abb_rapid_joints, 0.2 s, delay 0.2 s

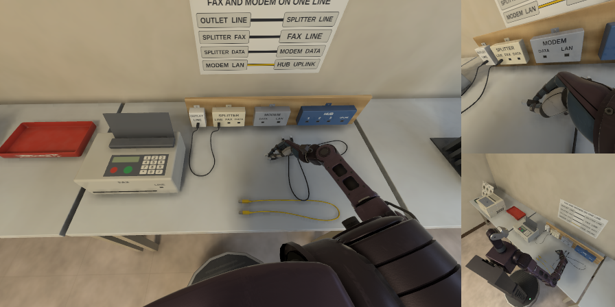R joints -4 44 0 81 94 -41 6, 458 -315 52, 18 77 -61, 94 -31 -12, 0, tips 12 32 105, 14 49 106, 5 38 54, -9 36 48, -18 34 43. Torso joints 685. Base. Head -19 55. Camera 118 -26 655, 54 -18 -82, -32 -95 0
MoveAbsJ [-4.1,44.1,0.1,80.9,94.2,-41.5,6.0], vmax, fine, tool0;
g_MoveTo 0.0;
Set_thumb [11.8,31.6,104.6];
Set_index [13.7,48.9,105.9];
Set_middle [5.0,37.5,53.5];
Set_ring [-8.5,35.6,47.7];
Set_little [-18.0,34.4,43.3];
Set_torso [685.1];
Set_base [0.0,0.0,0.0];
Set_head [-18.7,55.2];

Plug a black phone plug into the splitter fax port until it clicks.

MoveAbsJ [-20.7,46.6,2.4,102.0,82.8,-31.3,41.6], vmax, fine, tool0;
g_MoveTo 0.2;
Set_thumb [14.7,51.1,97.5];
Set_index [17.1,29.0,97.3];
Set_middle [5.0,38.3,52.8];
Set_ring [-8.7,36.0,47.2];
Set_little [-18.0,35.4,42.3];
Set_base [0.1,0.0,0.0];
